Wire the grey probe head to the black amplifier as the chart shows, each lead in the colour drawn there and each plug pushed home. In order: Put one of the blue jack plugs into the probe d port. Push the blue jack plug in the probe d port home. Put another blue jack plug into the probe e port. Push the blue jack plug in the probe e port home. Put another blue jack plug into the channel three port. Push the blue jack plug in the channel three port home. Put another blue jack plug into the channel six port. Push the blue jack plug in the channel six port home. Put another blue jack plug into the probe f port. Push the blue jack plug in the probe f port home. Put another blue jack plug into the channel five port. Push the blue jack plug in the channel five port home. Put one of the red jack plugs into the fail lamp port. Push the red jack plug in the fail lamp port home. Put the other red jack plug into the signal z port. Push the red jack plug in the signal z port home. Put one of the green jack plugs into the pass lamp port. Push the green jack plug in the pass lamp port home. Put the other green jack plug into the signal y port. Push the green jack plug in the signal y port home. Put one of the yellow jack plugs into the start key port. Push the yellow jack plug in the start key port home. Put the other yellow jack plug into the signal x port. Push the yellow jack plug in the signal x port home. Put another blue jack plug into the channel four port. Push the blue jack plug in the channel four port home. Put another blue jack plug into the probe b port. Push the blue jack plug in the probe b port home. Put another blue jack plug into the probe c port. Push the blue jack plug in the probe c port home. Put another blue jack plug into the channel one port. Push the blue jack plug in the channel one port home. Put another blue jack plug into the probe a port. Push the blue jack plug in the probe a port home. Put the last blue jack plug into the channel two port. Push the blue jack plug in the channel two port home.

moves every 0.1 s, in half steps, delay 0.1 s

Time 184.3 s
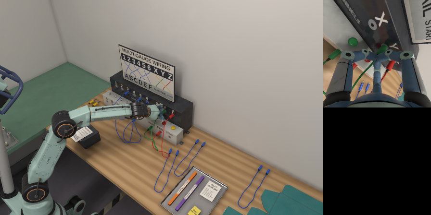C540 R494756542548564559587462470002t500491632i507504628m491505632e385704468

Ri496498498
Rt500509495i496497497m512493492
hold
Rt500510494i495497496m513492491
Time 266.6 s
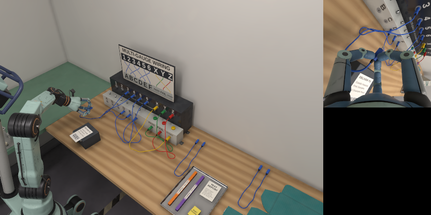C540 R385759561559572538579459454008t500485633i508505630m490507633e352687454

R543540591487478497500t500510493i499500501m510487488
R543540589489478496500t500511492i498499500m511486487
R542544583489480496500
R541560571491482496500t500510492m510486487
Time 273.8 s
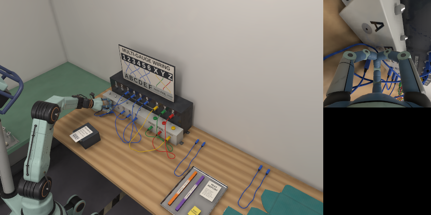C540 R406783593567556549574445461000t500493635i506503634m494504635e357702488

Rt500516488i482490485m520488483
hold
Rt500515489m519489484
Ri482490485
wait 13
R492488489
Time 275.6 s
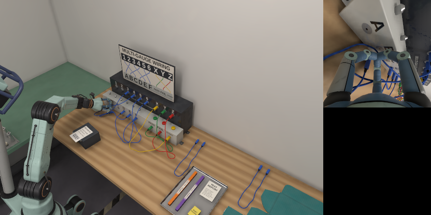C540 R406783593567556549574445461000t500494635i506503634m495503635e357702488

R485476477498498502500t500514489m518489484
R486472470496492509500t500508491i488494489m512493488
R490478469493484516500t500496497i501501496m499500495
R496484472492482520500t500489498i509506498m490505498
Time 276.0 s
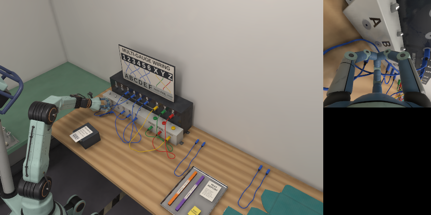C540 R403778588562560551578448466000t500493634i506503634m495503634e356697479

R501490477492482518500t500489499i511506500m489506499
R504492479492482518500
R502492481490484519500i504502501m496503501
R502492481487484517500i501501500
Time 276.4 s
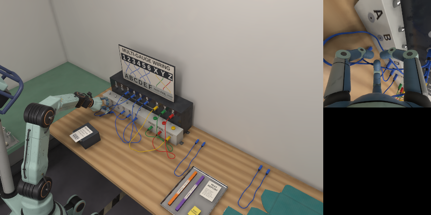C540 R403776583546571554588458480020t500482633i516508633m485509632e357694472

R502494481487482515500
R504494481487482515500
R504494481485484515500
R502494481485482515500
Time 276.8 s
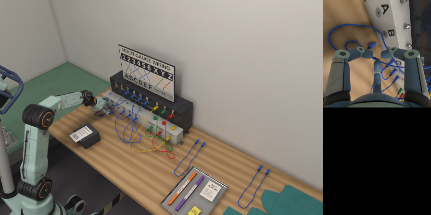C540 R404775579531580551594467495021t500481633i516509633m484509633e358693469

R501494484484482513500
R500496490489488508500
hold
hold
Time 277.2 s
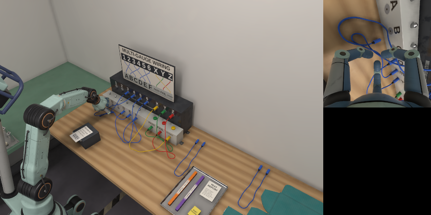C540 R403774576519586546596475507021t500481633i516509633m484509633e359693470

hold
hold
R477500507500514500500
R456500515500526502500
R449500519500528502500
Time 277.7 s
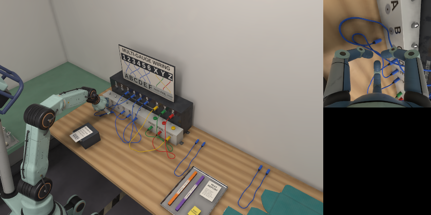C540 R400774577522587545597475500021t500481633i516509633m484509633e358693470

R454500516500526500500
R454500516500524500500
R453500518500526500500
R437502523500536500500
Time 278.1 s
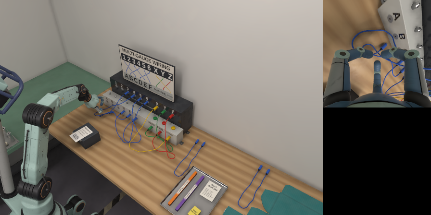C540 R390774580531587540595475481021t500481633i516509633m484510633e355694474

R426506528500544500500
R442516526500538500500
R469524519500526502500
R488516509500514502500
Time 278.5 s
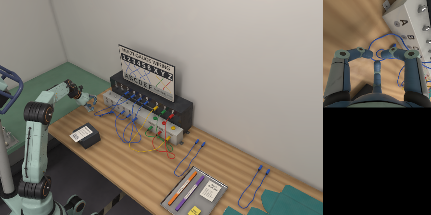C540 R378776585541586530586474456021t500481633i516509633m484509633e352698483

R496506503
hold
hold
R512516510500490500500t500501500i499500500m501499500
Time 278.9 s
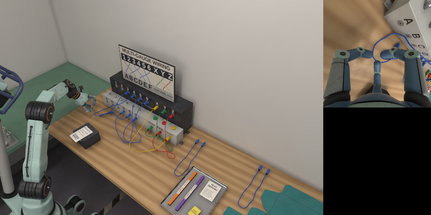C540 R377778586541587528584475453021t500481633i516509633m484509633e352699484

R526532519500480500500
R531542522500478500500
R528542519500480500500
R519538512500486500500
